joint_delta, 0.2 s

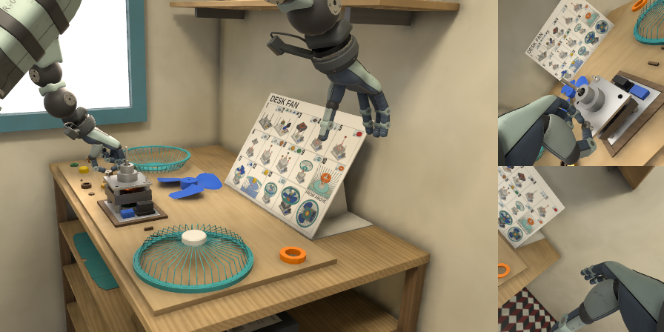R joints 144 -10 -35 79 -40 -25 18, 620 -261 312, 0 0 -100, 100 0 0, 81, tips 13 -10 103, 18 89 104, 3 90 105, -11 90 102. L joints 146 15 -33 135 -29 22 -37, 407 333 98, 0 0 -100, -100 0 0, 6, tips 15 -25 91, 16 -50 91, 5 -38 54, -8 -36 48. Torso joints 702. Base. Camera 122 -782 469, 50 81 -30, 86 -52 4

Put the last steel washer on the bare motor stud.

R501500500501500500500500 L496503501500499504497494t500496498i501504498m500500500r500500500 B500500500
